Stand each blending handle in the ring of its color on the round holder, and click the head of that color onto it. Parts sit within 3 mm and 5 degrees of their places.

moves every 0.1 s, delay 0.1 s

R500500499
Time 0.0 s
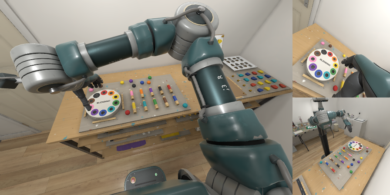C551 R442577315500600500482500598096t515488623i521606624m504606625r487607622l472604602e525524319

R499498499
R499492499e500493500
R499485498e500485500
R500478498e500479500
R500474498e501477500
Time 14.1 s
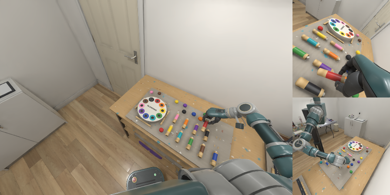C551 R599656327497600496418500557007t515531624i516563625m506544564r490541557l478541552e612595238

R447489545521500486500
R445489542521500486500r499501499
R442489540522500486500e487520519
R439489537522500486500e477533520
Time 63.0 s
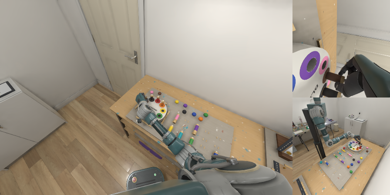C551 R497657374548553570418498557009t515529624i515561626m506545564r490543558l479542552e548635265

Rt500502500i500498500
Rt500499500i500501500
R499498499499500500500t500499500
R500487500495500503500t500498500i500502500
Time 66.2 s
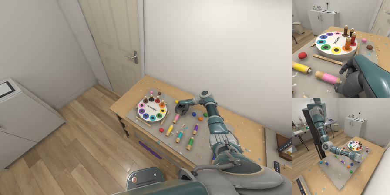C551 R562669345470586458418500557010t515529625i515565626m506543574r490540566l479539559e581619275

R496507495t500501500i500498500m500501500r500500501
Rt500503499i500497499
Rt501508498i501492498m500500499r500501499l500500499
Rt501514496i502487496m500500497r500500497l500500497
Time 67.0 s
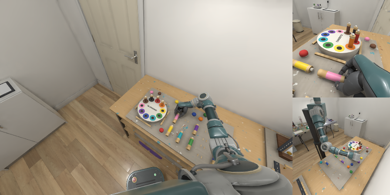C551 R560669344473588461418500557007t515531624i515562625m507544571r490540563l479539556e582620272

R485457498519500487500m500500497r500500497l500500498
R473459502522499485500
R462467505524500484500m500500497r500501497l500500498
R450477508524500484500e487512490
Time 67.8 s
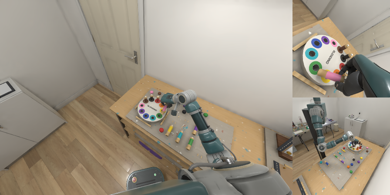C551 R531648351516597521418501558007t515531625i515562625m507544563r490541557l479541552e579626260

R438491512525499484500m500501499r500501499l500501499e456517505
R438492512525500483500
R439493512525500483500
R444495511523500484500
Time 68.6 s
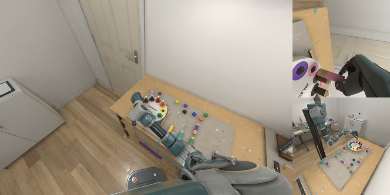C551 R490644362548554569418500558008t515531625i515562625m507545562r490542556l478542551e549635266

R499505499502500499500e503499502
hold
hold
R499502499
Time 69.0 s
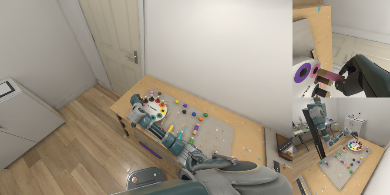C551 R490646362549551570418500558008t515531625i515562625m507545562r490542556l478542551e550634267

R499505498500499501500
R499509498
R500512498500500500500
R500515499
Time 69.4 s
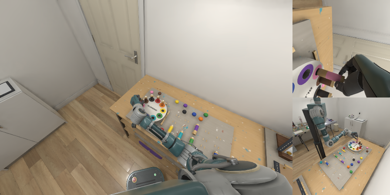C551 R490649362548552571418499557008t515531625i515562625m507545562r490542556l478542551e550635266

R499516498
R499514499
R499511499
hold
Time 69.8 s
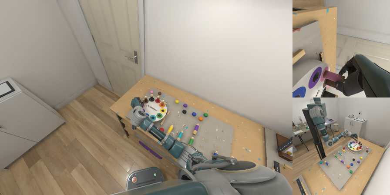C551 R490655362549552570418500557008t515531625i515562625m507545562r490542556l478542551e550635264

hold
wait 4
R500499498
hold
hold
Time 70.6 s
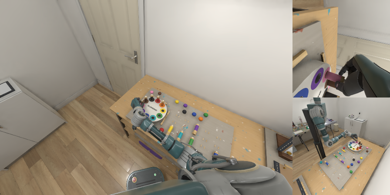C551 R490656362549552570418499557008t515531625i515562625m507545562r490542556l478542551e550635264

hold
R499500499t501507498i501494498
R499501499t499500500i500499500
Rt500499500i500501500
R499498499499500501500t500498500i500501500
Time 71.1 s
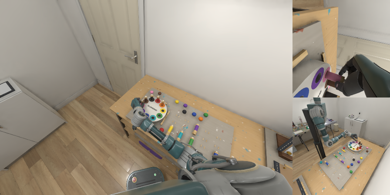C551 R490656362549552570418499557009t515530625i515562625m507545562r490542556l478542551e550635264

R500489499495500503500t500498500i500502500
R501478500491500506500t500498500i500503500
R505469498485500511500t501492500i500509500m500499504r500500503l500499503
R512468495480500514500t501488500i500512500m500498507r500499504
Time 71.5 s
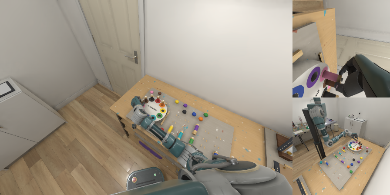C551 R490652362546558567418499557012t514528625i515565625m507545562r490542556l478542551e551635266

R523478488476500516500m499499508r500497505l501498506
R533493482475500517500m499500506r500499505l500499504
R541505476474500518500m500500505r500500504l500500503
R545512474474500518500m500500503r500501503l500500502
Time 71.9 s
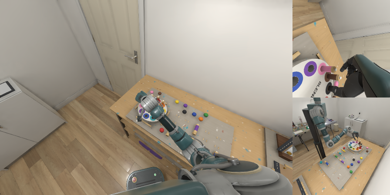C551 R498645357531584544418499558029t515517625i515577625m506544571r490540562l478539556e558632270

R547515473474500517500m500500502r500500502
R547517474474500517500r500500502
R547517474474500517500l501500501
R547517474474500518500
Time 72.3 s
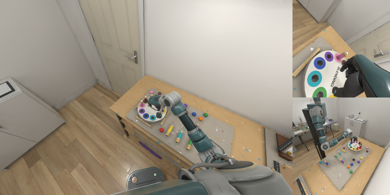C551 R516651346507599511418500558029t515516625i515577625m506544574r490540565l478539558e574628263

R546517474475500518500
R545517474475500517500e516492488
R543516476476500516500
R538514478479500515500
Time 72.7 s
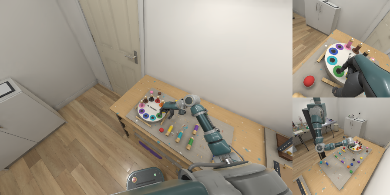C551 R535658334483595475418500558030t515516625i515577625m506544574r490541566l479540559e584624256

R529511483484500512500
R520508487488499508500
R510504493
hold
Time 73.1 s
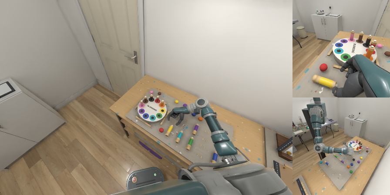C551 R547662326466582454418499558030t515516625i515577625m506544574r490541566l479540559e587622256

hold
hold
R499499499
R497504496t500506500i500495500
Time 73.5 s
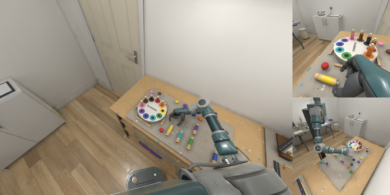C551 R548663326466581452418500557030t515516625i515577625m506544574r490541566l479540559e587622256

R494512492500501500500t500512500i500489500
R491519488t500513499i500489500
R491520486t499512499i500489500
R492516489t500502499i500498499
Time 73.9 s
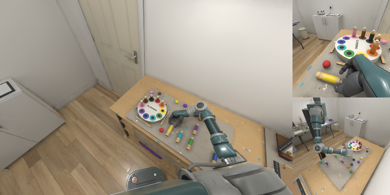C551 R546668323466581452418500558013t515528624i515567625m506544574r490541566l479540559e586623254

R495510493t501506498i501494498m500500498r500500498l500500499
R497504497t500498500i500499500m500500501r500499500l500500501
Rt500503500i500495500m500500499r500500499l500499500
Rt500508498i501490498m500500497r500500497l500500498
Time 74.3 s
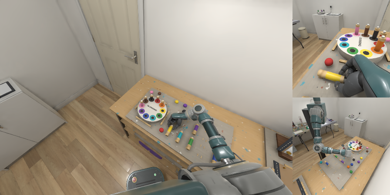C551 R544672321466581452418500558009t516529624i516564625m506543574r490540565l479539559e585624251

Rt501513497i502487496
R499496498502500498500m500500497r500500497l501501497
R499488497506500495500t501513497i502487496m500500497r500500497l501501498
R497480500512500492500t501513496m500500497l501501498
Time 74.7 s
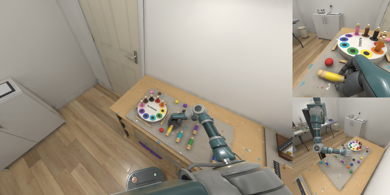C551 R544670320468584455418500558007t516530624i516562625m506544569r490540561l479540556e586624249

R494475505517500488500m500500497r500500497l500500498
R491473511521500485500m500500497l500500498
R488473515523500484500m500500497r500501497l500500498
R486474519524500484500
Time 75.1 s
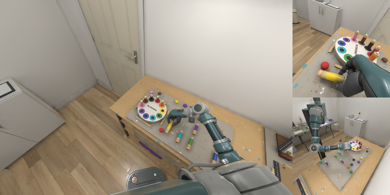C551 R542662325484596477418500558007t516531624i516562625m506544566r490540559l479540553e589622246

R485475520524500484500m500501498l500501498e497502501
R485476520524500483500e495504503
R485476519524500483500m500501498r499501499e493505504
R486476520524500483500e491506504
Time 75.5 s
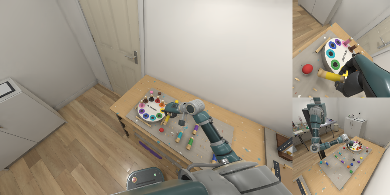C551 R538652334507599510418500558008t516531624i516562625m507545564r490541557l478541551e588623246

R486477520524500484500e488508505
R486478520524500483500
R486479520525500483500
R488487517524500484500
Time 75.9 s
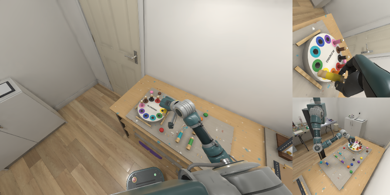C551 R533642344530586542418500558008t516531624i516562625m507545562r490542556l478541551e583626249

R491502512522500485500
R495514506518500487500
R497520501513500491500
R499517499508500495500
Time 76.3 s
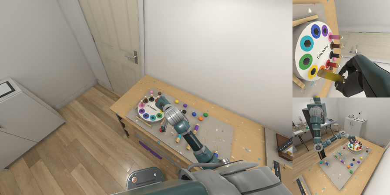C551 R531644350545562564418500557008t516531624i516562625m507545562r490542556l478541551e576631242

R499510498504500497500
hold
hold
hold
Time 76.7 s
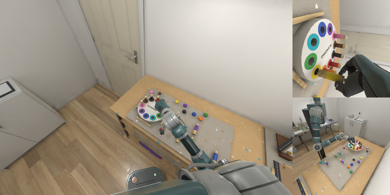C551 R531646350546559566418500557008t516531624i516562625m507545562r490542556l478541551e574631240

R499501499500500501500
R499504499501500501500
R499508499
R499511499
R499514499
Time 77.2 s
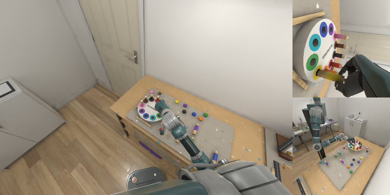C551 R530649350546559567418499557008t516531624i516562625m507545562r490542556l478541551e574631239

R499516499
R499514499
R499510498
R499505498
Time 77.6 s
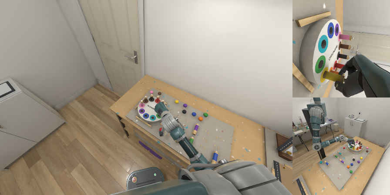C551 R530655350546559567418499557008t516531624i516562625m507545562r490542556l478541551e572632237

hold
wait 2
Rt500506498i501493498
R499500500t499500500i500499500
Rt500499500i500501500
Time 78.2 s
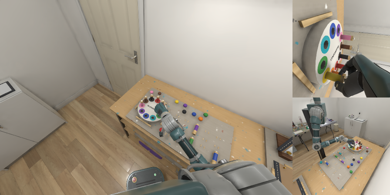C551 R530656350546559567418499557008t516530624i516562625m507545562r490542556l478541551e572632236

R500498499499500501500t500499500i500502500
R501488499495500503500t501498500i500502500
R503477500491500506500t501498500i500503500
R509470498485500510500t500492500i500509500m500499504r500499504l500499501
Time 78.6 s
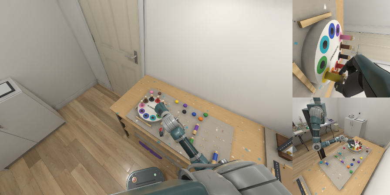C551 R531654350545561565418499557012t515528624i516564625m507545562r490542556l478541551e574632238

R518471495480500514500t500489500i500512500m500498507l500498505
R532483489477499516500t499491500m500499508r500498504e543470517
R544498485475499516500m500500506r500499505e547465503
R553509481475500517500m500500505l501500502e545461493
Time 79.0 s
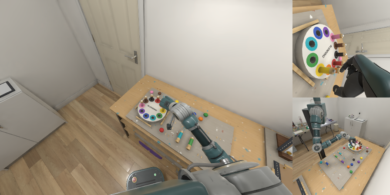C551 R538645348532582547418499557026t515518624i516576625m507543569r490540560l478539555e588623247

R557514481475500517500r500501503e539463491
R558517481475500517500r500500502l501500502e529469493
R558518481474500517500r500500502l500500502e519477498
R557518481474500518500e512484505
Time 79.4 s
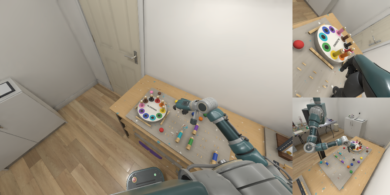C551 R560651340510598515418500557029t515517624i516577625m507543574r490540565l479539557e603609245

R556518481475500517500l500500501e507489513
R553517483477500516500
R547515484480500514500
R536512488484500511500
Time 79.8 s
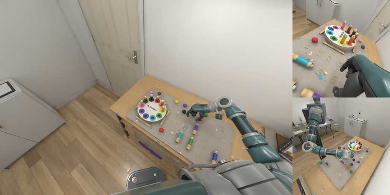C551 R582658331486597480418500557029t515516624i516577625m507543574r490540566l478539559e606604249

R525508491489500507500
R512504494494500503500
hold
R499500498
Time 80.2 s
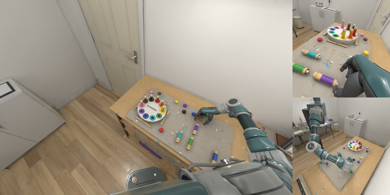C551 R593662327474590465418499557029t515516624i516577625m507543574r490540566l478539559e605603256

hold
R499501498t500503500i499497500
R497509495t500508500i499492500
R494517492t500512500i500488500
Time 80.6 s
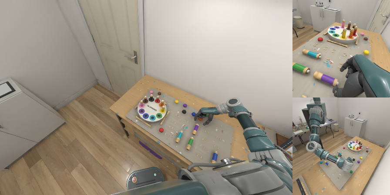C551 R594662327475590464418500557028t515517624i515577625m507543574r490540566l478539559e605603256

R492521490t500511500i501487500
R493520490t500510500
R495514492t500502500i500494500
R497507496t500502500
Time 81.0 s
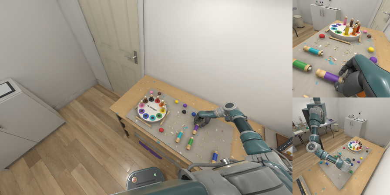C551 R592670324475590464418500557008t515530624i516563626m507543574r490540566l478539559e603606254

R498502498t501503499i501493498
Rt501510497i502489496m500500497r500500497l501500498
hold
R499497498t500506498i501494498m500500497r500500497l501500497
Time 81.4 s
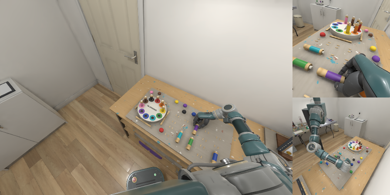C551 R591672323475590464418500557008t515529624i516561626m507543573r490540565l479539559e603607254

R497487498504500497500m500500497r500500497
R492475499509500494500m500500497r500500497l500500498
R476468502514500490500m500500497r500500497l500500498
R459468506518500487500
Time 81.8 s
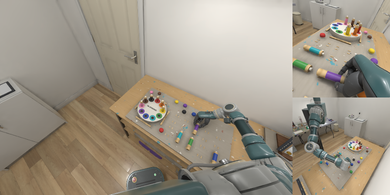C551 R590667323479593469418500557009t515529624i516561625m507544569r490540561l479539556e605605249

R444473510520500486500t501507499m500500497r500501498l500501498
R435478513521500486500t501508498i501493498
R431482514521500486500t501510498i501491498m500500497r500501498
R430482514522500486500t501511497i501490497m500501498r500501498l500501498
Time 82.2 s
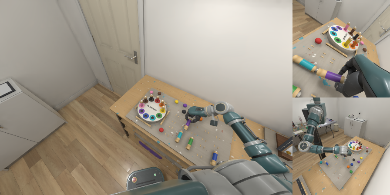C551 R570657328498600495418501557009t515529624i516561625m507544566r490540559l479540553e606604239

R431483514522500486500t502512497i502488496e478527509
R431483514522500486500t501513496i502487495m500501499r500501499e466538514
R431483514522500486500t501514496i502487495r500501499l500501499e455543518
R432483515522500485500t501513496i501488496m500500499e447542520
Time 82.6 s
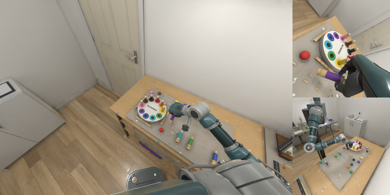C551 R543650335518595525418501557009t515529624i516561625m507545564r490541557l478541551e598614243

R433484515522500485500t501511497i501490497r499501499e440539520
R433484515522500485500t501510498i501491498e437533518
R433485514521500485500t501508498i501492498e436526516
R435487514521500485500t501506499i501493498l501500501e439519514
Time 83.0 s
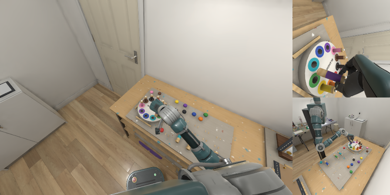C551 R516643342536578551418500557009t515530624i515562625m507545563r490543556l478542551e574631251

R442496513521500486500t501508498i501491497
R452507510520500487500t501506498i501493498m500500501r500500501
R471517505514499491500t501508498i502492498
R488521501509499494500t501510497i502491497e499501499
